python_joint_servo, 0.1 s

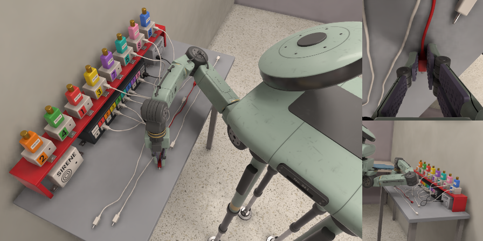R joints 15 100 -66 131 116 -92 -17, 393 286 23, -12 11 -99, -66 -75 0, 13. Torso joints 601. Base. Camera -11 538 894, 45 -40 -80, -67 -74 0
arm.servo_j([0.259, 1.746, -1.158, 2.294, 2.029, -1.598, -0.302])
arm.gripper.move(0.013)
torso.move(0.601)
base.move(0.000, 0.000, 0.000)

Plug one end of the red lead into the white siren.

arm.servo_j([0.252, 1.788, -1.107, 2.261, 2.077, -1.613, -0.230])
arm.gripper.move(0.000)
